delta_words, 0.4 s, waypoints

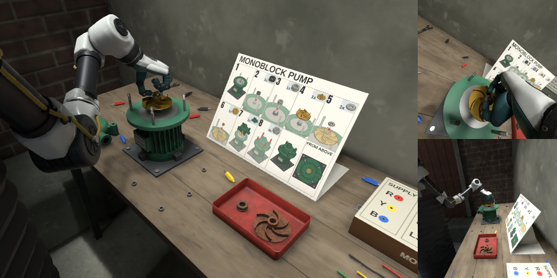R -158 393 803, 0 100 1, 83 0 56, 10, tips 17 29 107, 17 65 108, 6 44 71, -10 40 65, -21 39 58. Base. Camera 592, -1 57 82, 100 1 0

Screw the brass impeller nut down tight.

R right 4 up 2 near 7 ccw 20t500500499i500499500m500500503r500501501l500500501 B500500500
